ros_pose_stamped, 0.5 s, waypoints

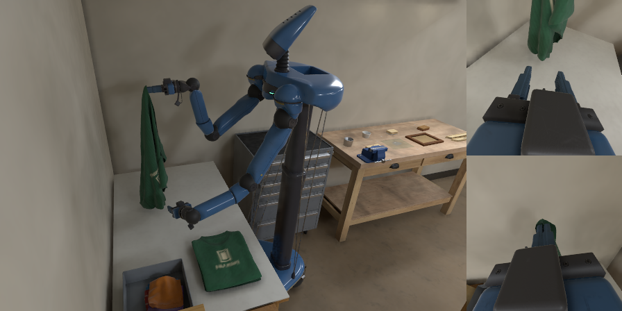R 702 -111 759, 100 0 -8, 0 -100 0, 2. L 630 143 193, 33 -87 -37, -93 -35 0, 50. Base. Camera 674 1450 1206, -23 -85 -48, -97 25 3
right_pose: {position: {x: 0.7016, y: -0.1107, z: 0.7589}, orientation: {x: -0.733, y: -0.001, z: -0.680, w: 0.001}}
right_gripper: {position: 0.0023}
left_pose: {position: {x: 0.6299, y: 0.1429, z: 0.1931}, orientation: {x: 0.680, y: -0.469, z: 0.463, w: 0.320}}
left_gripper: {position: 0.0500}
base: {forward: 0.0000, left: 0.0000, turn_left: 0.000}

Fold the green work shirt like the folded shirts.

right_pose: {position: {x: 0.7004, y: -0.1106, z: 0.7598}, orientation: {x: -0.732, y: 0.000, z: -0.681, w: 0.001}}
right_gripper: {position: 0.0033}
left_pose: {position: {x: 0.6293, y: 0.1430, z: 0.1935}, orientation: {x: 0.680, y: -0.469, z: 0.463, w: 0.320}}
base: {forward: 0.0000, left: 0.0001, turn_left: 0.000}
